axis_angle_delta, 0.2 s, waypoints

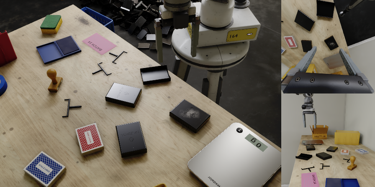R 432 -264 208, 12 2 -99, -5 100 1, 80. Camera 1030 -426 725, -67 7 -74, 14 99 -4

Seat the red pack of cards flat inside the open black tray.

position: 3.9 -13.8 -4.7; rotation: 0.05 -0.92 0.40 12.8
